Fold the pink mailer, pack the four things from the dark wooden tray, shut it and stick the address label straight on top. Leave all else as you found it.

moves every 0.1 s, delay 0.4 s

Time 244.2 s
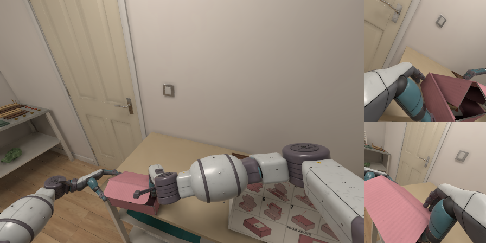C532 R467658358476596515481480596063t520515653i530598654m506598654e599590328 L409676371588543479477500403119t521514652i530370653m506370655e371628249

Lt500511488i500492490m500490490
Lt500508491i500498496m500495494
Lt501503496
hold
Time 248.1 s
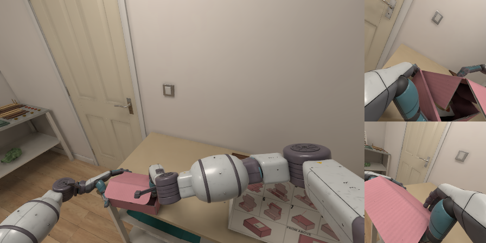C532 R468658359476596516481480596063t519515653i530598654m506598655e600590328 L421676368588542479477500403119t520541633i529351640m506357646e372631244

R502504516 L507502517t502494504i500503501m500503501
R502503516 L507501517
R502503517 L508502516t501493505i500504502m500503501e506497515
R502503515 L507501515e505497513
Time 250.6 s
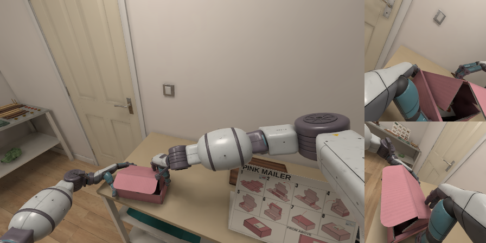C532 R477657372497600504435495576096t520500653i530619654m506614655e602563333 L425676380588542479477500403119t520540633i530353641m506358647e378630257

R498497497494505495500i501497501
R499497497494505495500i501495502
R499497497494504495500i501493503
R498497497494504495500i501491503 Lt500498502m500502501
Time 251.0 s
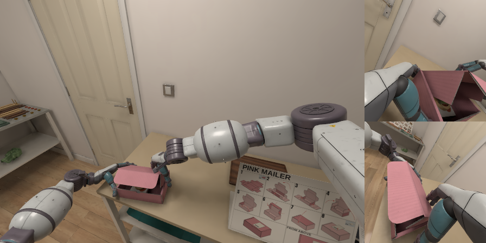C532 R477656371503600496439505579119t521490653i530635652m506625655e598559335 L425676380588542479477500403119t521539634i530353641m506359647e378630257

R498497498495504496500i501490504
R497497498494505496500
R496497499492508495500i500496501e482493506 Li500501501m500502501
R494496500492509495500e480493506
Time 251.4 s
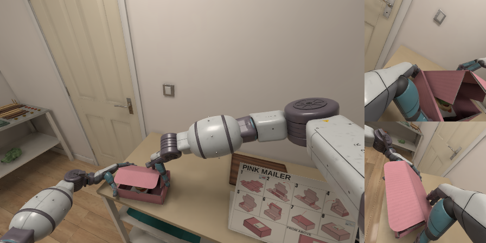C532 R476654369510599486447517583119t522490653i530633652m506625655e592555338 L425676380588542479477500403119t521538635i529354642m506359647e378630257

R493496500492509495500e481495505 Lt500498501
R494497501492509496500
R494497501493509496500
R494498500495511497500t501502501
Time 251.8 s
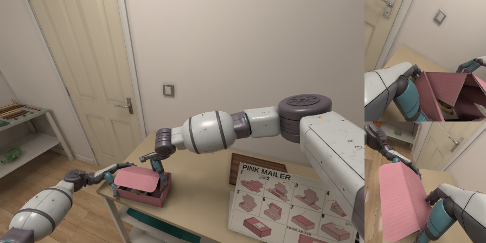C532 R475652368513597478455526585115t522490653i530626655m506625655e588553339 L425676380588542479477500403119t521537636i529354642m506360648e378630257

R494499499497513499500t501502501
R493501497499514500500i500499500
R493501497500515499500t504505502m500499500e490500502 Lt501498502
R492501498501516499500t505509503i499497501m500498500e489499502 Lm500502501
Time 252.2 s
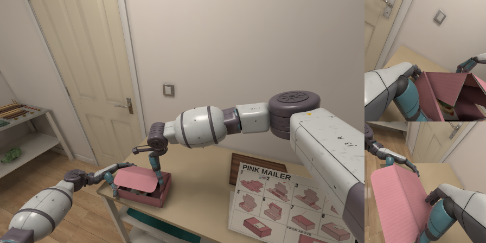C532 R473650368515593465468537587116t521489653i530625655m506625655e581552341 L425676380588542479477500403119t520537635i529355643m506360648e378630257

R493501500501516500500t502506502i500498501e490499502 Li500501500
R495502499501511500500t501506501i500497500m500498500e493501501
R498501500t501504501m500498500
hold
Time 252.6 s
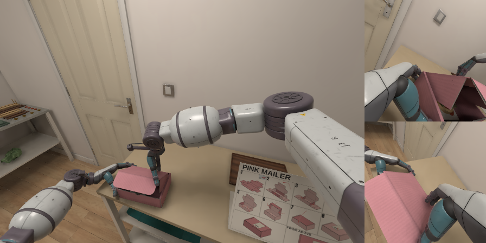C532 R470650366507592461489540591115t520489653i530624655m506625655e576553341 L425676380588542479477500403119t520537636i529355643m506360648e378630257

Rt501503501i500499500m500498500
Rt501501500m500499500
R500500499501501500500t501504501i500498500m500498500 L501500500
R500500498502501500500m500499500 L502500500
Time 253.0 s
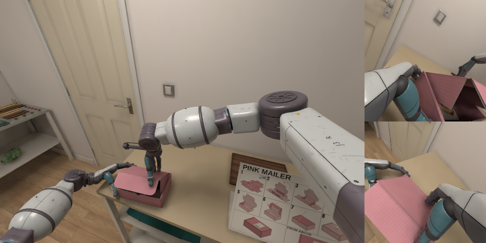C532 R468650366502592461501539592108t520493654i530621656m506623655e575553342 L425676380588542479477500403119t521537636i529356643m506360649e378630257

R499499497503501500500m500499500 L503501500
R499499496504501500500t501504501i500499500m500499500 L503501499
R499499496504501500500 L503501499
R500499496504502500500 L503500499m500503501
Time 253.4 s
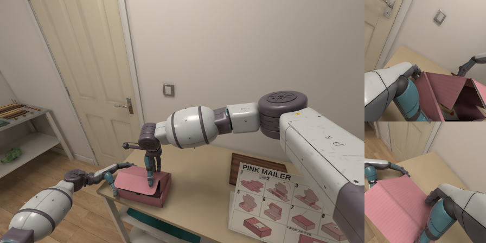C532 R468650366502592462501538592106t521494654i530619655m506621655e575553342 L426676380588542479477500403119t520537636i529356643m506360649e378630257

R499499496504502500500 Li500500501
R499499497504501500500 Li500501501
R499499498 Lt501498501m500503501
Lt501497502i500502501m500504501
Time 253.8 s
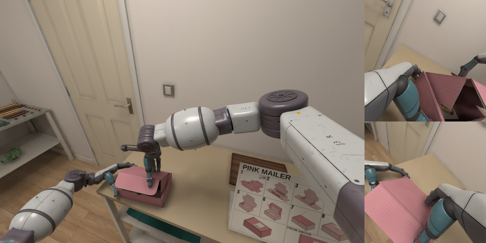C532 R468649365501594466502534594102t521497655i530618655m506620655e575552342 L426676380588542479477500403119t521537636i529356643m506360649e378631256

Lt500496503i500502501
R500500500 Li500502501m500504501
R501500499 L501500499t500496503i500502501m500505501
R501499497502501499500 Lt500496503i500503501
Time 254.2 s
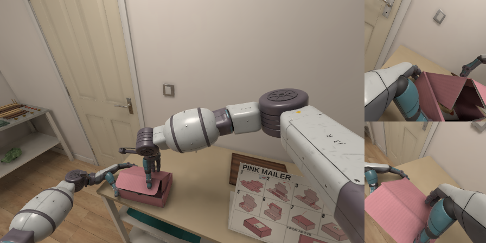C532 R467649364501596471504529596101t521498655i530618655m506620655e575551342 L427676380588542480477500403119t521537636i529357644m506361649e378631256

R501499496503501499500 L501500499t500495503m500506501
R499498496504501500500 Lt500495503i500503501m500506502
R499499496505501500500 Lt500495503
R499499496506502500500 Li500502501m500505501
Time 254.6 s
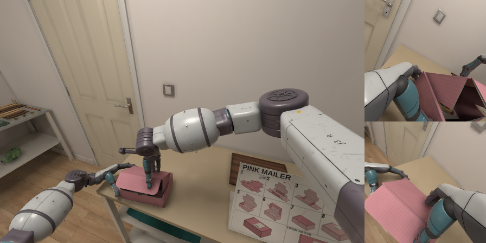C532 R468649363501596471504529596101t521498655i530618655m506620655e575551342 L427676379588542479477500403119t521535638i529359645m506361649e378631256

R499503497508502500500 Lt501490506i500503502
R499507497511502500500 Lt501489506i500505503m500505502
R499509497513501500500 Lt501487506i500507504m500506503
R499508497512500500500e491502501 Lt501486504i500508503m500507503
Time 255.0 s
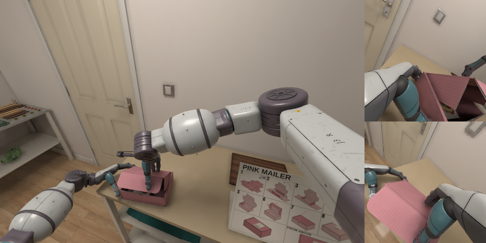C532 R467648362501597477506523597101t521498655i530618655m506620655e575551342 L427676379588542479477500403119t520531642i529362646m506365651e378631256

R500507499510499499500e492500501 Lt501486504i500509504m500509503
R500505500508499500500e494501501 Lt501488503i500509504m500510502
R501505501506500500500 Lt501488504i500509505m500514501
R501504501506500500500 Lt501485504i500512505m500512500
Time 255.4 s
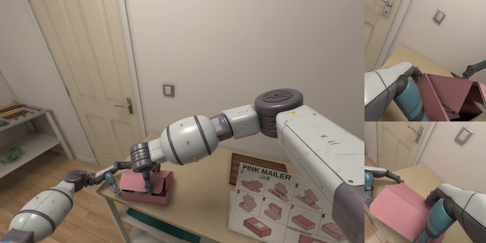C532 R467651361500600495508505600101t521498655i530618655m506620655e572552342 L427676379588542479477500403119t520518648i529370650m506371653e378631256

R500503501506499500500 Lt501487504i500511504m500510500
R500504499506498500500 Lt501481504i500517500m500515499
R500504499506498500500 Lt501484503i500515499
R500504498506499500500
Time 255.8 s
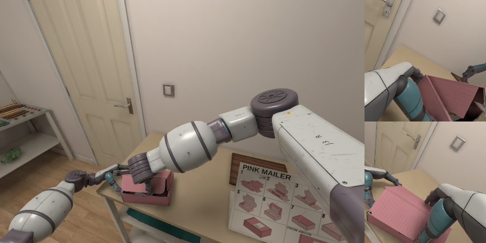C532 R467652362500600504507496600102t521497655i530618655m506620655e570552342 L427676379588542479477500403105t521505652i529378655m506381655e378631256

Lt501492500i501506499m500504500
Rt501502500 Lt501494499i501505499m500504500
Rm500499500 Lt501494498m500504500
Lt501493498i500507499m500505500
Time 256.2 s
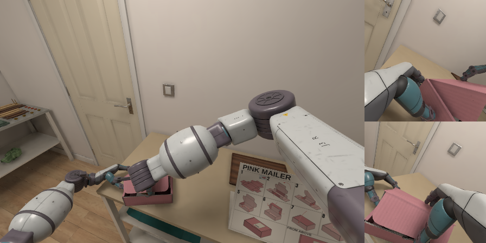C532 R467653362500599512505488599102t521497655i530618655m506620655e569553342 L427676379588542479477500403071t521487656i529396656m506397654e378631255

Rt502504499i500499500 Lt501491497i500509498m500508499
Rt503513500 Lt501483496i500518497m500516498
Rt505523501 L501500500500500500500t502484496i500517497m500516498
Rt507533499m500498500 Lt502485497i500515498m500514499
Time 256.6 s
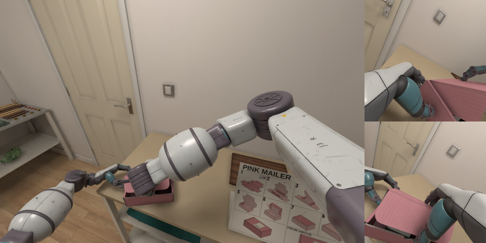C532 R467654362500599514505486599102t521497654i530618655m506620654e569554342 L427676379588542479477500403061t521482655i530399655m506401654e378631255

Rt508532498 Lt502487497i500513498m500511499
R500503500499500501500t508531496 Lt502488498i500512499m500509499
Rt507525496i500497501 L501501499t503487498i500511498m500510498
Rt506518496i500495501m500492501 Lt503487498i500511498m500509498
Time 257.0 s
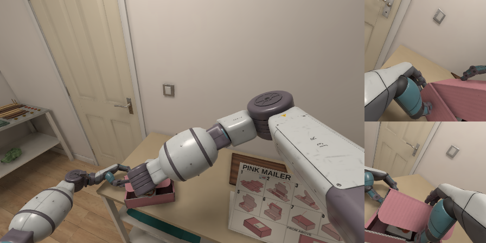C532 R467653362500599515504485599087t523514655i530619655m506623654e569554343 L427676379588542479477500403034t520469651i530413653m506416653e378631256

Lt503486497i500511497m500509498
Lt503490498i500509499m500508499
Lt502494499i500506499
Lt502500501i500502501m500504500
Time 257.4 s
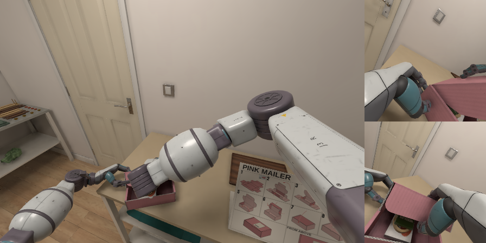C532 R467653362499598518504482598069t526535653i530623654m506627653e569554343 L427676379588542479477500403023t520465651i530420653m506423653e378631256

Lt502503501i500499501m500502500
hold
Lt502498500i500502499m500504499
hold
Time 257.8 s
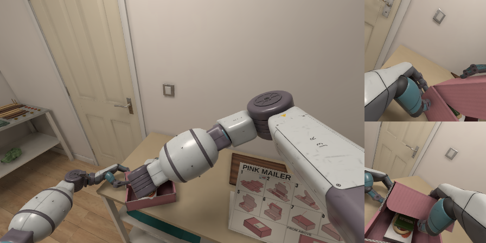C532 R468653362500598518504482598067t527537652i530622654m506626652e569554343 L427676379588542479477500403018t520463651i530423653m506426654e378631256

L500501500
L496501502t502499501i500499501m500499500
L489499505t501503501i500493501m500491500
R499502500497500500500 L476495505t500507501i500490501m500485500
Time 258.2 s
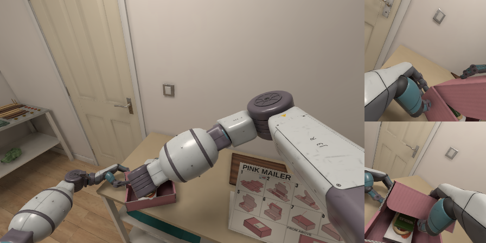C532 R468653362499598517504483598065t528538652i530622654m506626653e569554343 L427675379588542479477500403019t520465652i530424653m506428654e378631256

L466491504i500491500
L467491503
L476494502i500498500
L488498500
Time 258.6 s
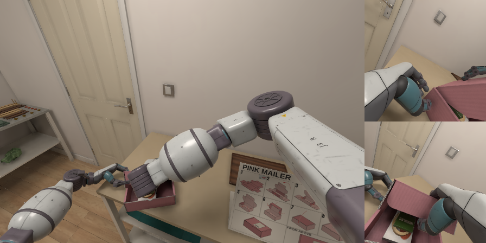C532 R467653362499599516504484599062t529540652i530620655m506623653e568554342 L422675380588542479477500403027t521467653i530418654m506420654e377630257

hold
L500500500
hold
Rt499489500i500499500m500499500
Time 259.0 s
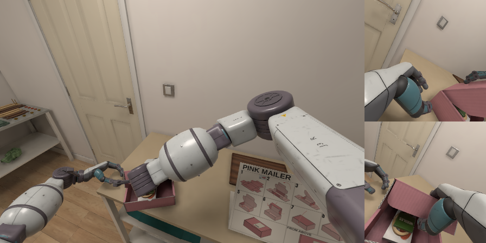C532 R467653362500599516504484599061t530541651i530620655m506623653e569554343 L412672381589542480477500403037t521470653i530413654m506414654e376627259

Rt497474501i500499500m500499500
Rt496475504i500501500m500499500
Rt496478502
Rt497481501i500499500m500499500
Rt496478498i500499500
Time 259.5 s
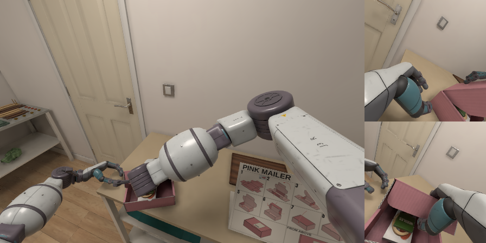C532 R467653362500599516504484599063t529539651i530620655m506623653e569554343 L412672381588542479477500403037t521471653i530413654m506414654e375626259

Rt497480497
Rt498483496
Rt500489497
Rt501497500
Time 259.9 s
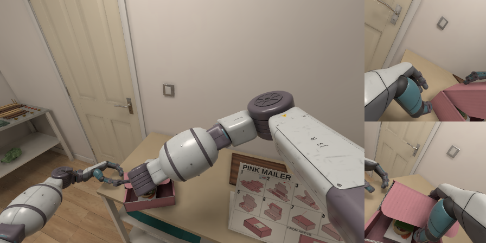C532 R467654362499599515504485599098t524504654i530620655m506623653e569554342 L412672381588542479477500403037t521471653i530413654m506414654e375626259

hold
hold
Rt503500500
Rt504497499
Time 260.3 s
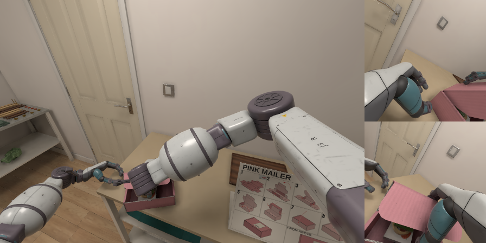C532 R467654362499599514504486599118t522483650i530620655m506623653e569554342 L412672381588542479477500403037t521471653i530413654m506414654e375626259

R501502500t505498499
R501503498501500500500t504505501
R501505496t503512503
R501506494501501500500t498513503
